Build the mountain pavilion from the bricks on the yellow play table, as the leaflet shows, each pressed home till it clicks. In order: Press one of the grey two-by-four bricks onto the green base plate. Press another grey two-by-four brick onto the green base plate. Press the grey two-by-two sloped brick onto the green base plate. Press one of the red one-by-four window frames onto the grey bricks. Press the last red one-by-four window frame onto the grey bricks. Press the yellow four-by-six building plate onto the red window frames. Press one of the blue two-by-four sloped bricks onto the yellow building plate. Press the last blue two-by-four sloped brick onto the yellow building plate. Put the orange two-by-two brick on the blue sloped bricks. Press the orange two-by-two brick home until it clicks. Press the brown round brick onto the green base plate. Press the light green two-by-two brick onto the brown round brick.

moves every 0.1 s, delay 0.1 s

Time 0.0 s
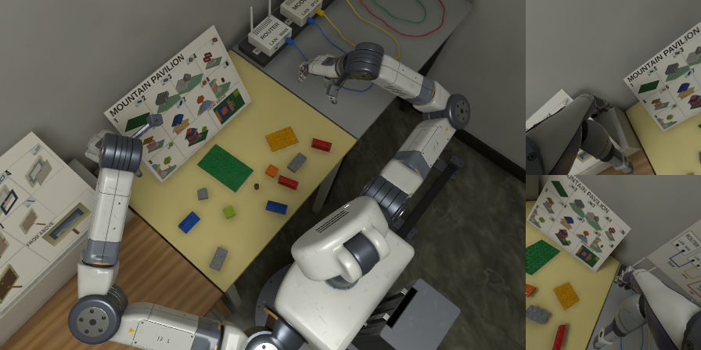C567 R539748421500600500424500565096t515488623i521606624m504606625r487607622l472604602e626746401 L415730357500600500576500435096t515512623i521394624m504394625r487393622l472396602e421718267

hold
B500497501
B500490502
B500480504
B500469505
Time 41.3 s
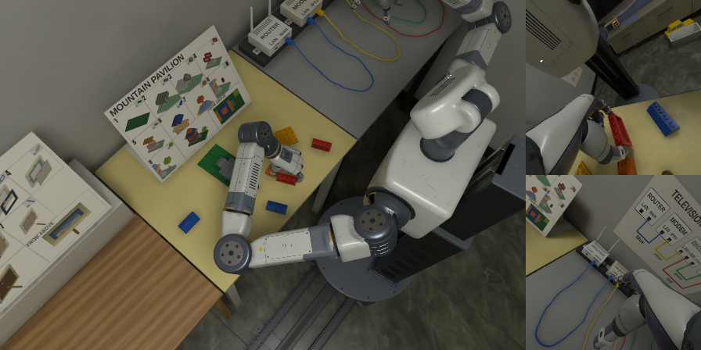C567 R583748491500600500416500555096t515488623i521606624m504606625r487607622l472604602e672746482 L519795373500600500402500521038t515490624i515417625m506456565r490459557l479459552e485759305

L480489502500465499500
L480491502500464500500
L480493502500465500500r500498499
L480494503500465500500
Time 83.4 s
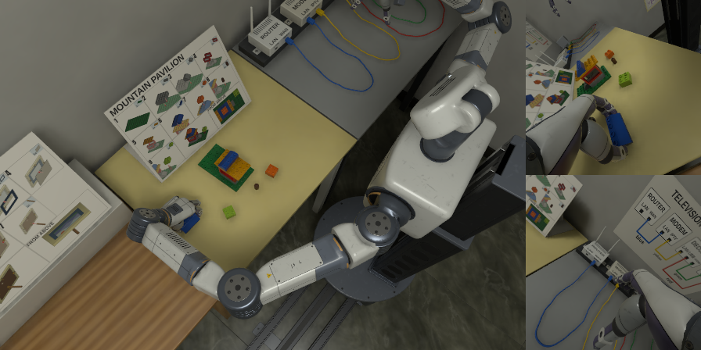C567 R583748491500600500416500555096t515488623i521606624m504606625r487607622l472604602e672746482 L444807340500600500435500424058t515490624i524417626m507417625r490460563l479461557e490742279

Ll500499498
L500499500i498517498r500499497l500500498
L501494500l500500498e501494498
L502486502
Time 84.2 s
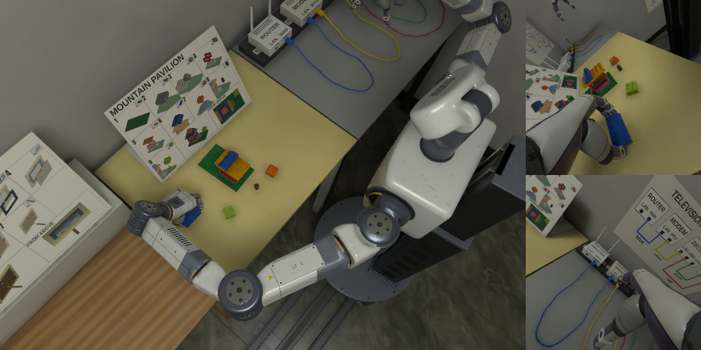C567 R583748491500600500416500555096t515488623i521606624m504606625r487607622l472604602e672746482 L446800342500600500435500424058t515490624i523417625m506417625r490459558l478460552e491738277

L536470538500498500500e500486501
L538474540500498500500
L540479541501498499500
L539483541501497499500
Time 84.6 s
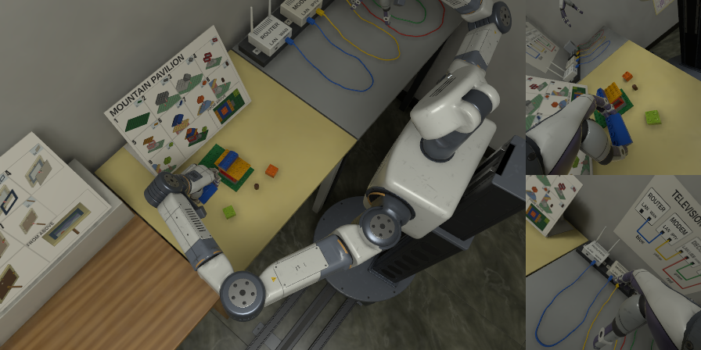C567 R583748491500600500416500555096t515488623i521606624m504606625r487607622l472604602e672746482 L462784359499600499438499422058t515490624i523417625m506417625r490458556l478458551e491733277

L536491538e495494512
L532497534500498500500e494495515
L524507525e495498513
L516516517501499500500
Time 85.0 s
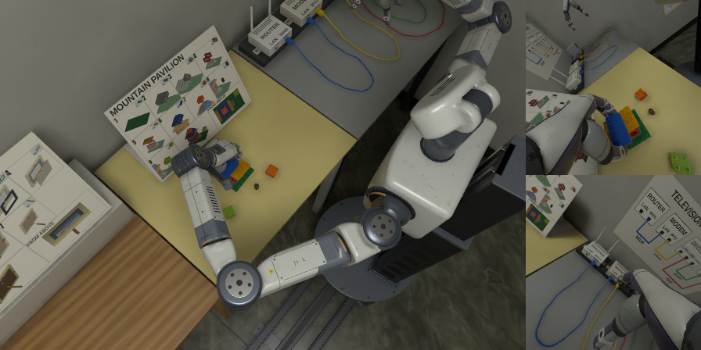C567 R583748491500600500416500555096t515488623i521606624m504606625r487607622l472604602e672746482 L475780374500600500440499420058t515490624i523417625m506417625r490458556l478458551e489731282

L507518508
L503516502t501467494i499517498r500499499
L500509500
L500504499
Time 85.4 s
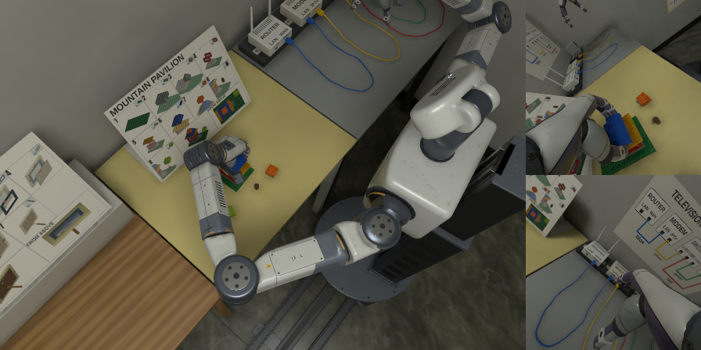C567 R583748491500600500416500555096t515488623i521606624m504606625r487607622l472604602e672746482 L481786380499600500441500419058t515490624i523417625m506417625r490458556l478458551e488733285

hold
hold
hold
L498502501
L498504502501500501500
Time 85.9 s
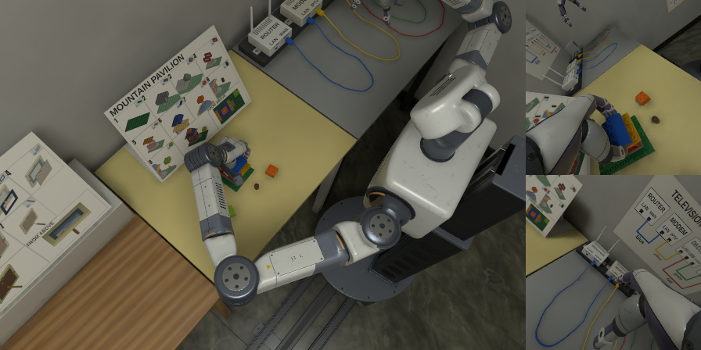C567 R583748491500600500416500555096t515488623i521606624m504606625r487607622l472604602e672746482 L481787380499600500441500419058t514490624i523417625m506417625r490457556l478458551e488733284

L499504502
L500503501
L500503500
L500503500
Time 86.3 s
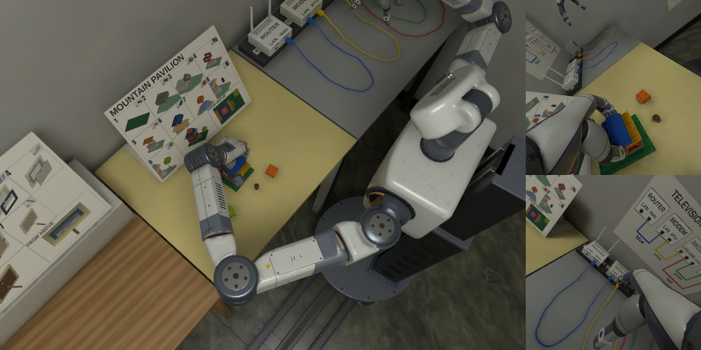C567 R583748491500600500416500555096t515488623i521606624m504606625r487607622l472604602e672746482 L481789380499600501441500419058t514490624i523417625m506417625r490457556l478458551e487734285

hold
L500502500
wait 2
L500505500
L500509500
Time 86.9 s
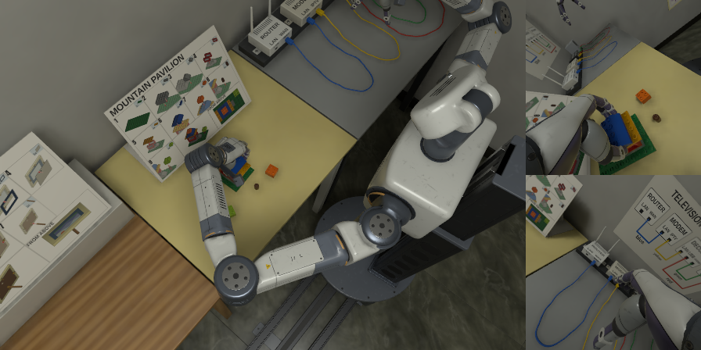C567 R583748491500600500416500555096t515488623i521606624m504606625r487607622l472604602e672746482 L481789380498600501441500419058t514490624i523417625m506417625r490457556l478458551e487734285

L500511500
L499514499
L499517499
L499519499
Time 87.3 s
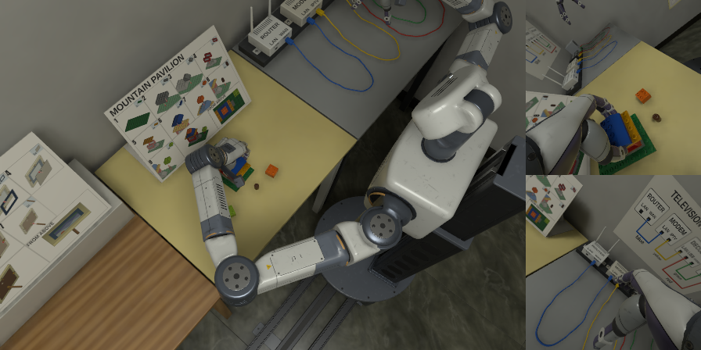C567 R584748491500600500416500555096t515488623i521606624m504606625r487607622l472604602e672746482 L481790380498600502441500419058t514490624i523418625m506418625r490457556l478458551e487735285

L499518499
hold
hold
hold
L499508499t501482498i500508499m500508499
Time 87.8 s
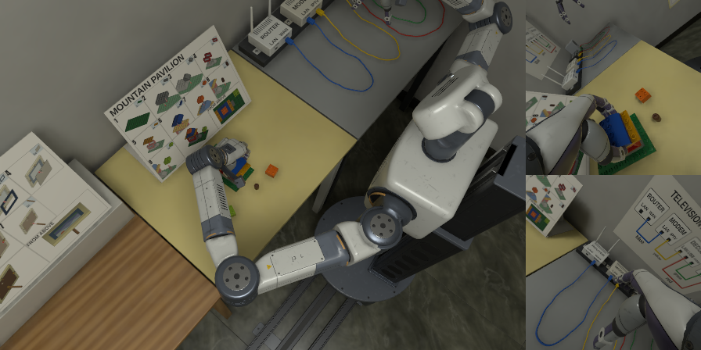C567 R584748491500600500416500555096t515488623i521606624m504606625r487607622l472604602e672746482 L481791381498600502441500419058t514491624i523419625m506419624r490457556l478458551e487735285

Re500498500 L500501500t500499500i500500501m500500501e500496500
L500501500500500500500t500502500i500498500m500498500
L500501500t500504500i500496500m500496500
Lt500507500i500492500m500492500r500501502l500501501
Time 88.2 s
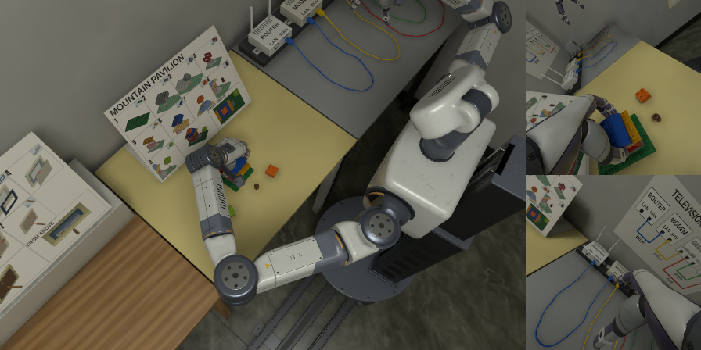C567 R583748491500600500416500555096t515488623i521606624m504606625r487607622l472604602e672746482 L481791381498600502441500419063t514494624i524416625m506416624r490457556l478458551e487734285

L500500500t500505500r500503503l501503503
Lt501502500r500502506l501502505
L500499500t501499500r500501504
L500493500m500500501l500500502
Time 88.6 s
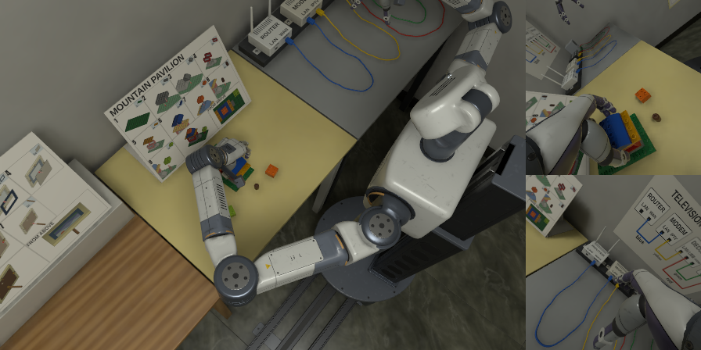C567 R583748491500600500416500555096t515488623i521606624m504606625r487607622l472604602e672746482 L481791381498600502441500419075t515498624i524409626m506409625r490460561l479461555e487734285

L500487500t500499500r500500502l500500502
L500481500
L500479500r500500502
L500486500r500500502l501500502
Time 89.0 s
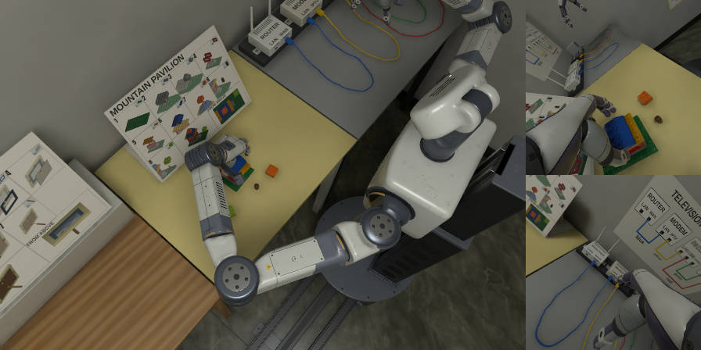C567 R583748491500600500416500555096t515488623i521606624m504606625r487607622l472604602e672746482 L481785381498600502441500419074t515498624i524409626m506409626r490460563l478461557e488733284

L500495500r500500502
Lr500500502l500500502
Ll500500501
hold
Lt500501500i499498500m500506499
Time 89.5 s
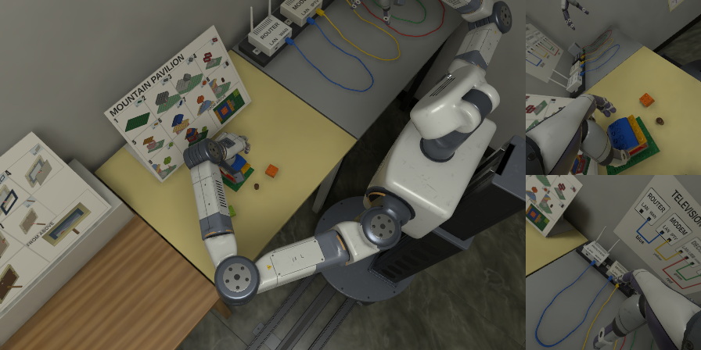C567 R583748491500600500416500555096t515488623i521606624m504606625r487607622l472604602e672746482 L481782381498600502441500419074t515498624i524409625m506409626r490460566l479461560e488732284

Lt500506500i496493500m499523491
Lt500511500i494488499m499542469
Lt500512499i493489498m500537456
Li495493498m501520465
